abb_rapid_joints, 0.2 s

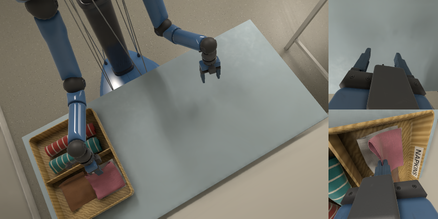R joints 18 31 73 7 -81 -108, 677 -381 77, 40 0 -92, 92 0 40, 4. L joints 18 11 109 6 -103 -31, 529 341 104, 31 0 -95, -24 -97 -8, 70. Torso joints 672. Base. Camera 938 -102 1318, -29 11 -95, 48 88 -4
T_ROB_R: MoveAbsJ [18.0,30.8,72.8,7.0,-81.4,-107.8], vmax, fine, tool0;
T_ROB_R: g_MoveTo 3.6;
T_ROB_L: MoveAbsJ [18.2,11.4,109.1,5.7,-103.3,-30.7], vmax, fine, tool0;
T_ROB_L: g_MoveTo 69.8;
Set_torso [671.5];
Set_base [0.0,0.0,0.0];

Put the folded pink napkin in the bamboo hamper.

T_ROB_R: MoveAbsJ [17.9,31.2,71.7,6.3,-83.0,-107.6], vmax, fine, tool0;
T_ROB_R: g_MoveTo 5.2;
Set_base [-0.1,0.0,0.0];
